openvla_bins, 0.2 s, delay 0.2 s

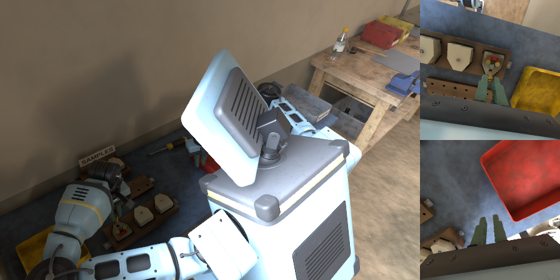R -40 90 1185, -7 73 68, 91 -22 34, 15. L -310 246 976, -7 73 68, -74 42 -53, 12. Base. Camera 973, 7 -73 -68

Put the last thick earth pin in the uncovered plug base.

128 128 128 128 128 128 36 127 133 132 128 132 126 1 128 128 128
